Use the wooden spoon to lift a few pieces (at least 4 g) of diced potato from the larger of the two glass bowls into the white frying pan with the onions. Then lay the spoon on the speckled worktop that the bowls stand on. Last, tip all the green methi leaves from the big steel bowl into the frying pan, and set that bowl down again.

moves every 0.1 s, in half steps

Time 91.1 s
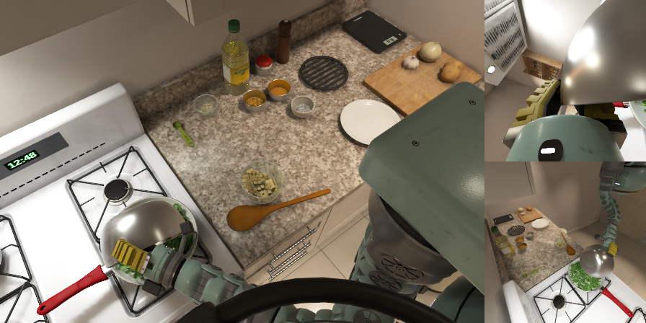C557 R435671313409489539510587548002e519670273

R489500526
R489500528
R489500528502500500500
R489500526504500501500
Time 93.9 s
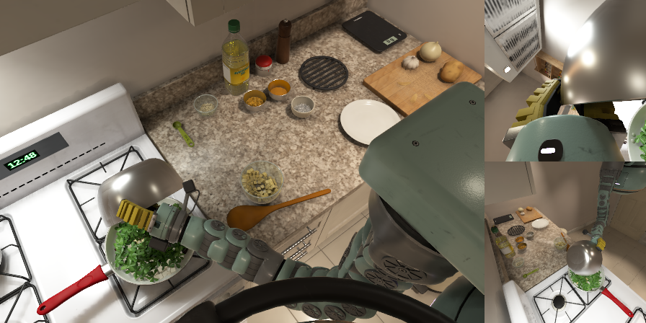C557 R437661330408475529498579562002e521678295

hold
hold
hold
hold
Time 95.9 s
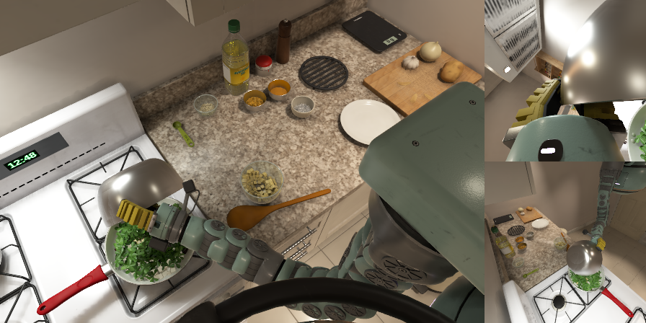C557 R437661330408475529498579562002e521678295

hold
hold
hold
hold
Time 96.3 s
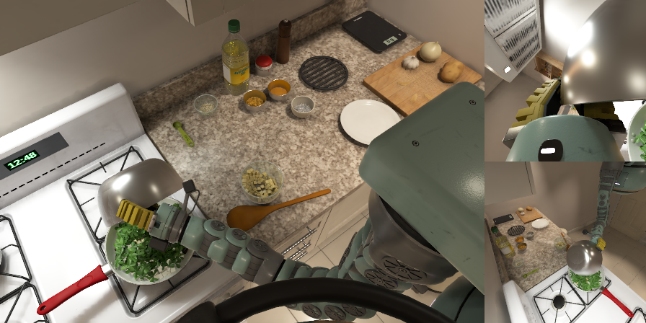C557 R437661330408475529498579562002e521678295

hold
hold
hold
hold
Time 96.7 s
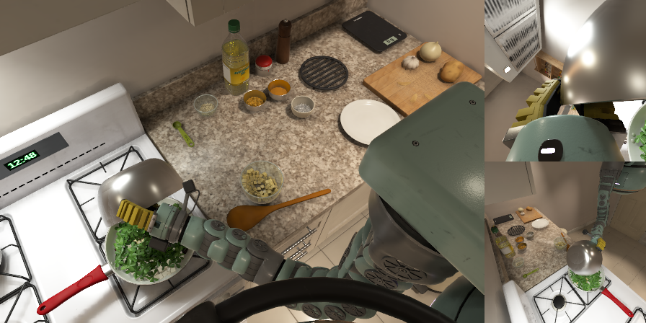C557 R437661330408475529498579562002e521678295

hold
hold
hold
hold
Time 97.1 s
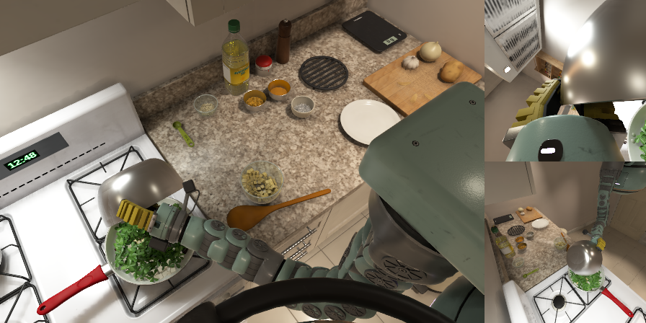C557 R437661330408475529498579562002e521678295

hold
hold
hold
hold
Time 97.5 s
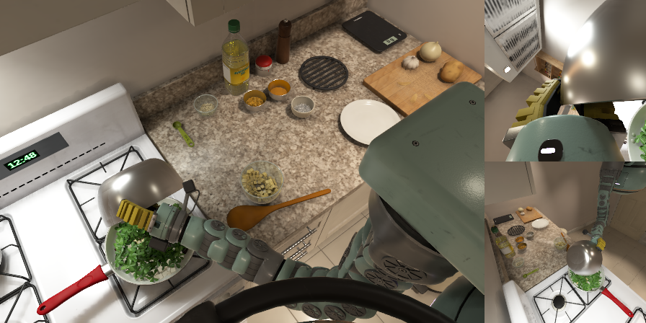C557 R437661330408475529498579562002e521678295

hold
hold
hold
hold
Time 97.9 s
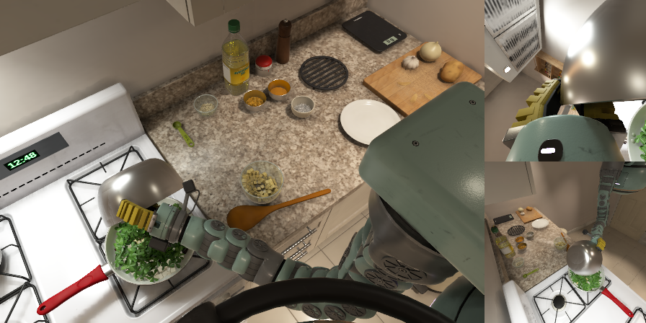C557 R437661330408475529498579562002e521678295

hold
hold
hold
hold
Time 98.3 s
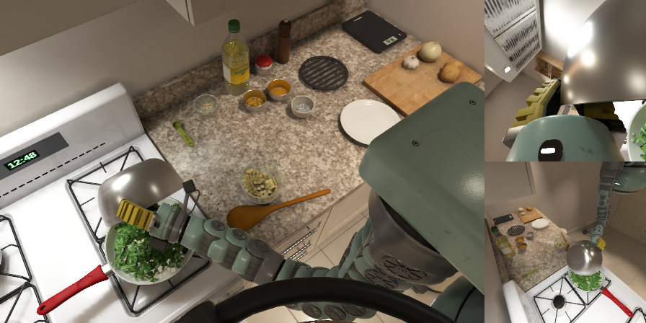C557 R437661330408475529498579562002e521678295

hold
hold
hold
hold
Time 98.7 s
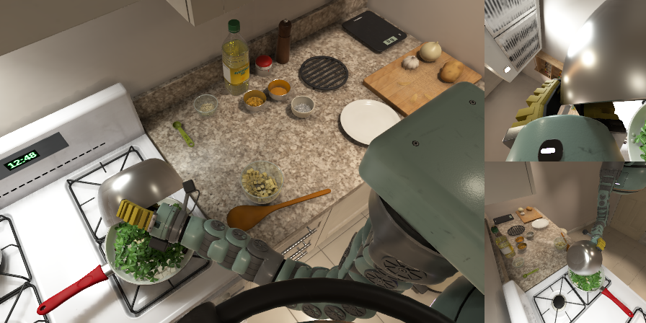C557 R437661330408475529498579562002e521678295

hold
hold
hold
hold
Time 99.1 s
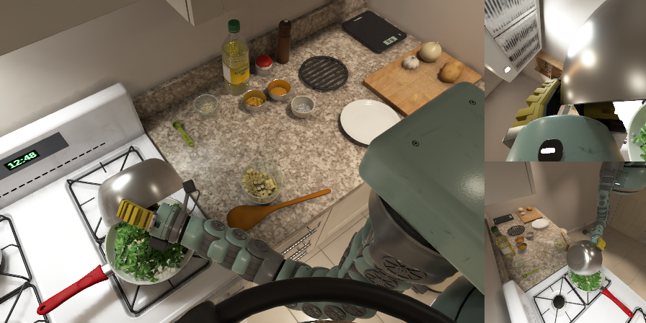C557 R437661330408475529498579562002e521678295

R498508498502502500500
R495516495502506502500
R492526490501510504500
R488528486503510505500
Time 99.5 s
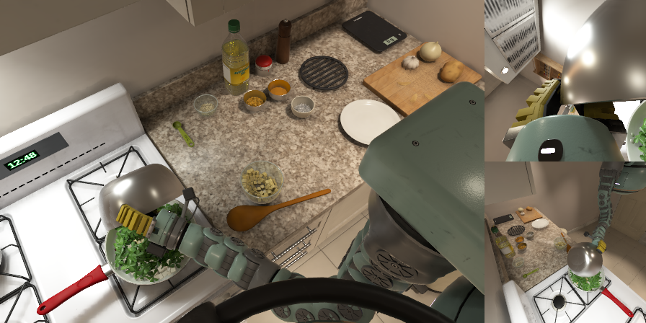C557 R436665329410473534499579562002e518677289

R488532486503512505500
R489532484503510505500
R491530482504508503500
R497528483506504503500
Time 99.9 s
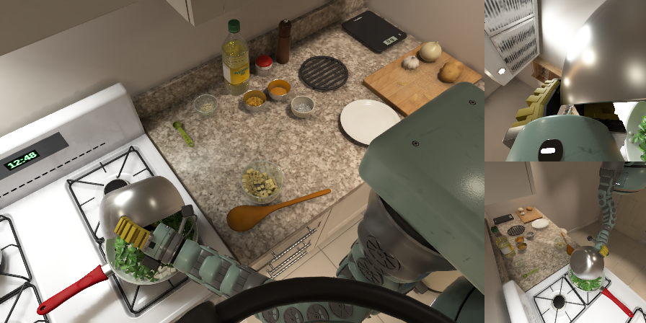C557 R434671325413470540502578562002e513674284

R501526484
R506522481
R504516476
R507510475
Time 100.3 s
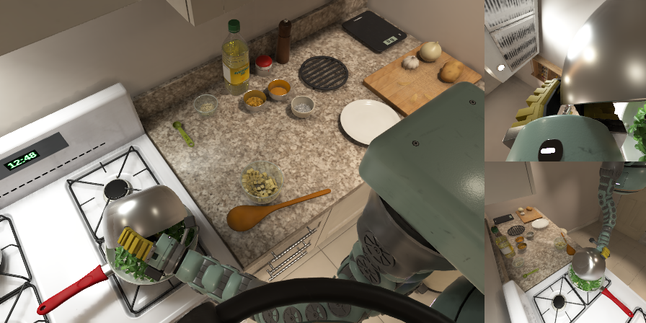C557 R435675322414469540501578563002e514675283

R505504474
R507504475
R505502472
R505502472
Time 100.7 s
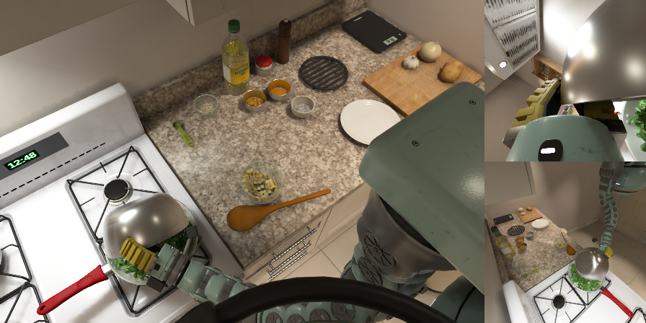C557 R436676316413469540501577563002e515675279

R503500472
R505502472502500500500
R505500472504500501500
R505500472
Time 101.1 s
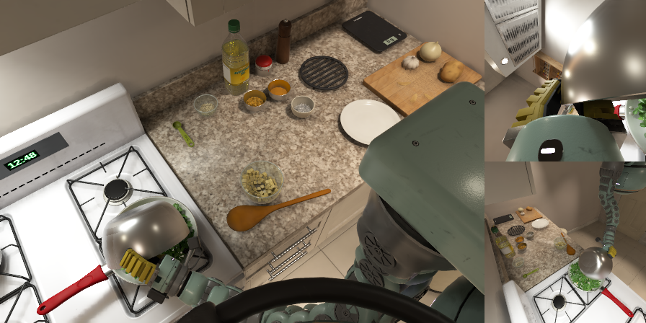C557 R438677310414469539501577564002e516674275

R503498474
R503498474502498502500
R503498472
R505500472
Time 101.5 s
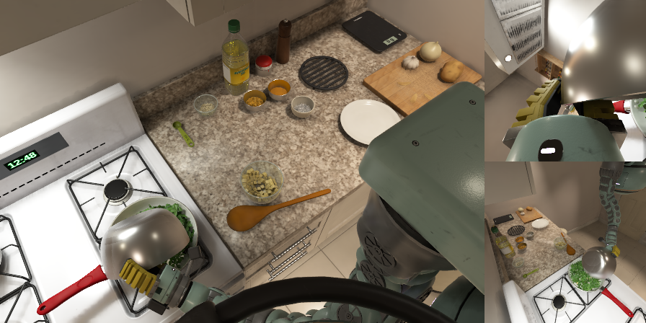C557 R438677304414468538500577564002e517674272

R505500472504500501500
R505498474
R505498474
R505496474
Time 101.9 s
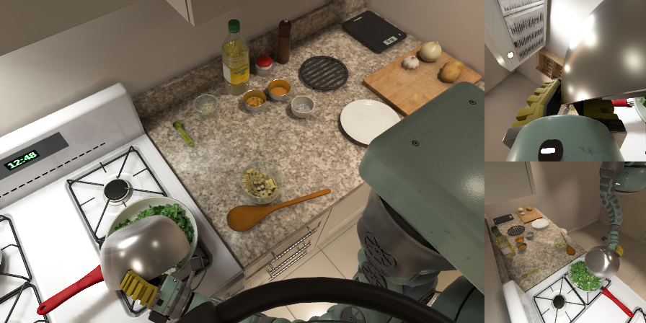C557 R440677299414467538500576565001e519673268

R504494476502498502500
R504490478504498503500
R504488480506500501500
R503484482506500501500
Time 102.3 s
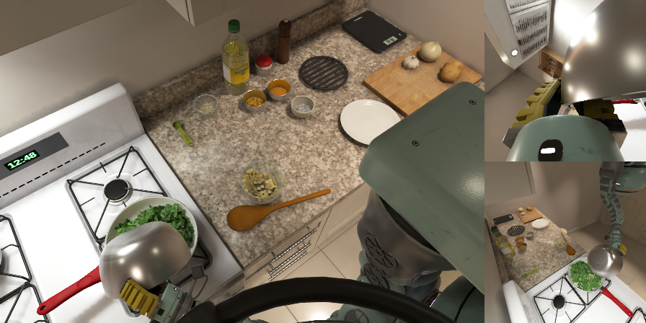C557 R441675295414466537499575567002e520672265

R504478489506498503500
R503474494506498503500
R501472504
R497472514504500501500
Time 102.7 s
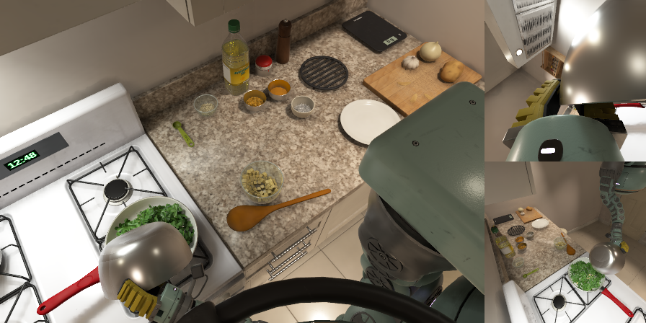C557 R441670294414464535497573568002e521670264

R497472528
R493472539500502500500
R491474547498502500500
R492474553498502498500
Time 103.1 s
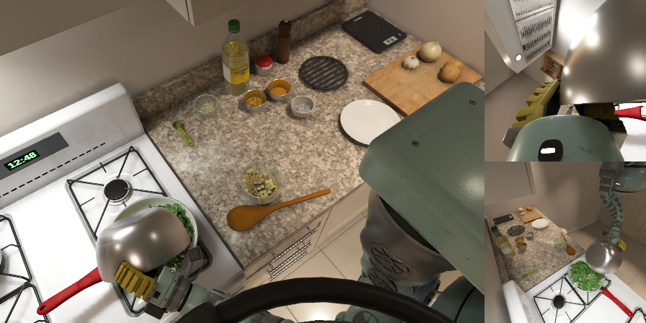C557 R440665303414464536498574568002e520669266

R493480560496502497500
R494482562494502497500
R498488567493504497500
R498488567493504497500
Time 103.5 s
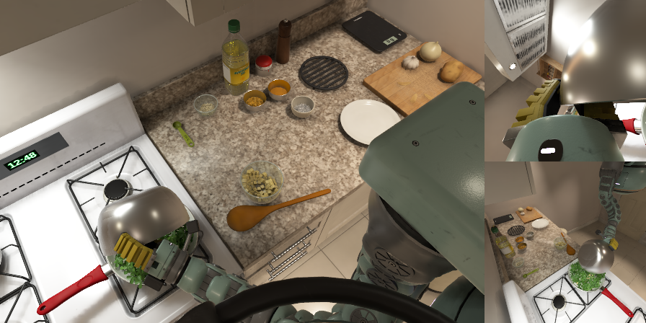C557 R439662315414469539501577563002e519670272

R498490567494504497500
R497492560495502495500
R499494549496502497500
R499492536496502497500
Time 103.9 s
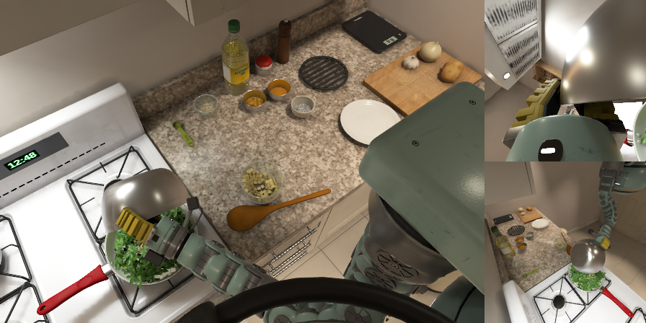C557 R438661327414472542503580560002e517673280

R500496520
hold
hold
hold
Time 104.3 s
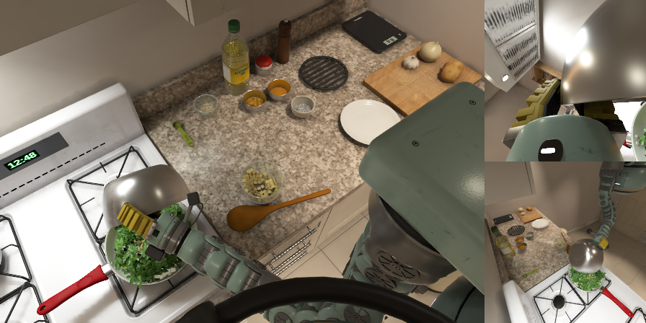C557 R438660328413473542504580559002e518673282

R500498502
hold
hold
hold
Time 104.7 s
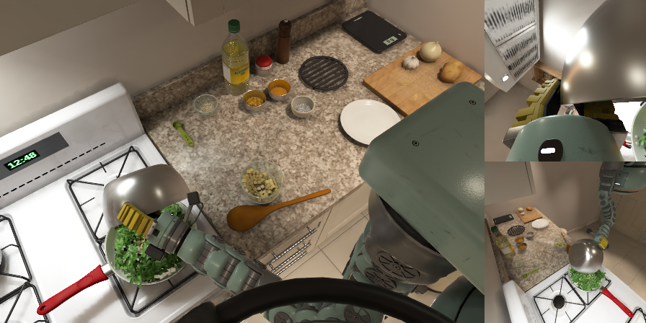C557 R438660328413473542504580559002e518673283

hold
hold
hold
hold
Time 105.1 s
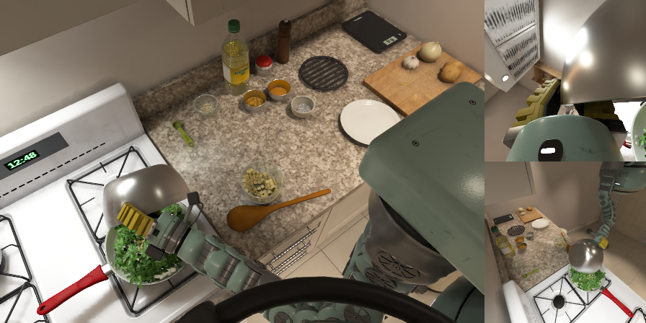C557 R438660328413473542504580559002e518673283

hold
hold
R499498486502502498500
R500498469501504496500
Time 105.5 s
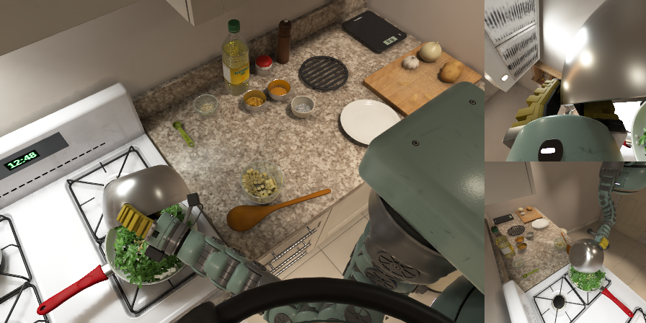C557 R438660326414474543505580560002e518673282

R497498449499504494500
R497498438499506494500
R497498430499506494500
R499502431501506494500e505456442
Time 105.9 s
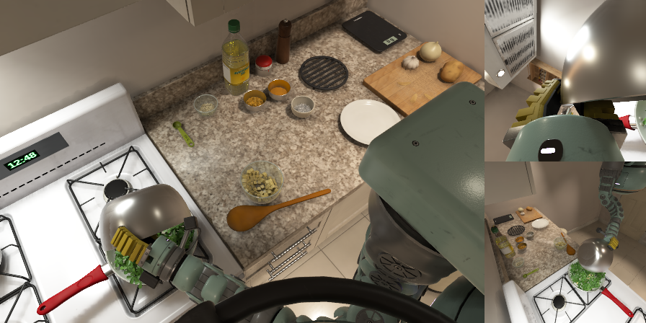C557 R438661314414479547512581557002e518665269

R504508434501504494500e510472455
R505512442e515484466
R506520444e517494473
R507522450502502500500e516504479
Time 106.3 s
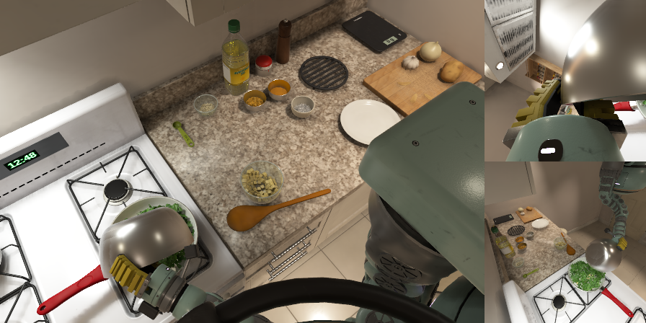C557 R440664301414481548514581557002e520661261

R510526459
R507528465
R506530477504498501500
R503530484
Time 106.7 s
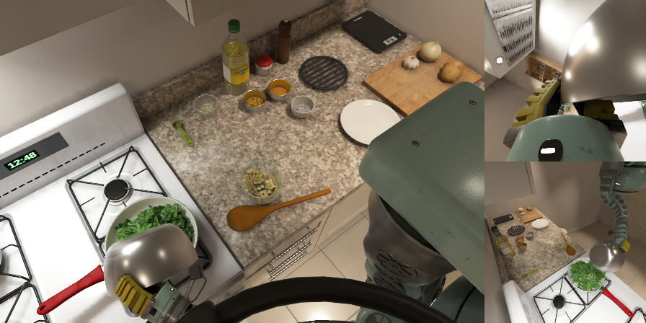C557 R441670295415481548514580558002e522663259

R501530494
R498528500502500500500
R497526504
R499520508504500501500
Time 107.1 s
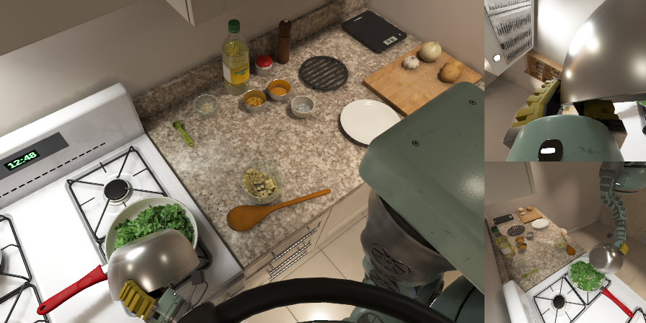C557 R441675295415480548514580558002e521667260

R495514515
R492510519
R492504521
R492500521
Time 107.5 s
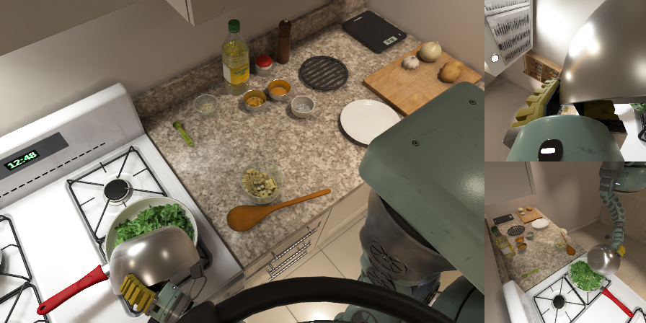C557 R440677298415479548514580559002e520669263

R490498522500500498500
R492498523
R492498523500500500500
R492498523
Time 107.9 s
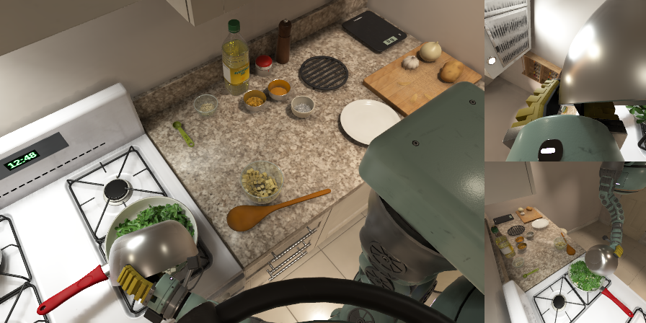C557 R438677303415480548514580558003e519670266

R491496525500500500500
R491494525500500498500
R492492523500500498500
R491490525500500500500
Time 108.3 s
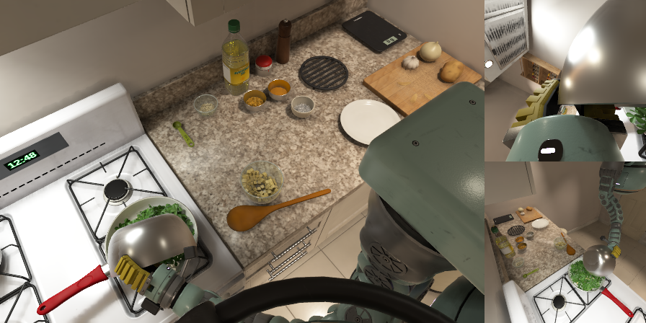C557 R436676307415482549515581557003e517670268

R493490525
R494488523
R494484521
R496480520
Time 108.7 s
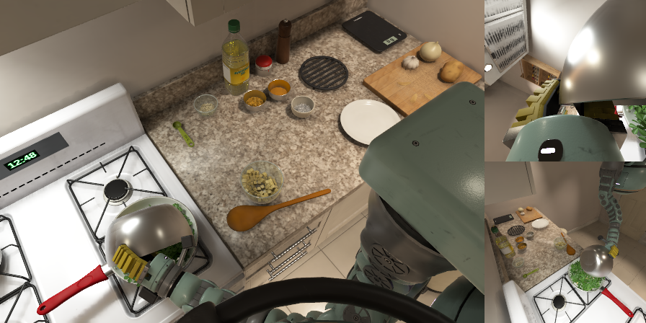C557 R435673312415482548515581557002e516670271

R501474518504500501500
R503472519
R506470522504500501500
R509468528
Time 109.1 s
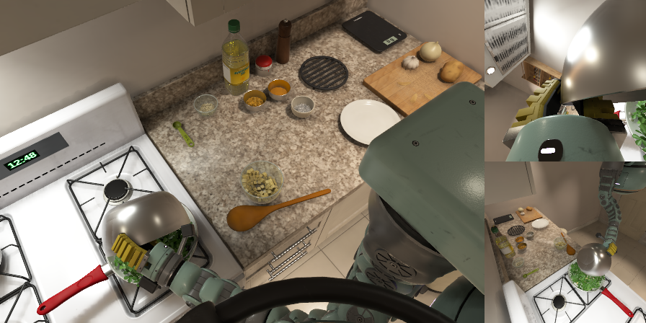C557 R436668316414481548514580558002e516669272

R511466537
R513466539500502500500
R513468541
R513472537498502498500
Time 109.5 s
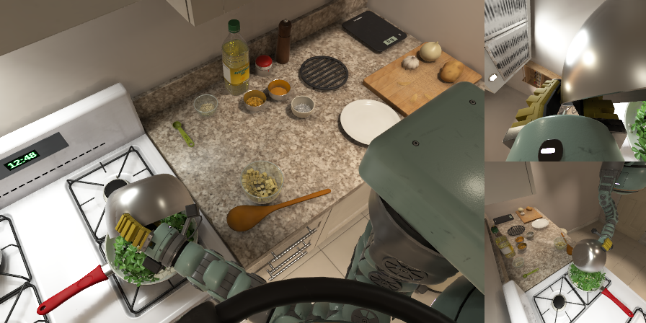C557 R438662324414481548514581557002e518671277

R511478530
R510482524500502500500
R506490513
hold
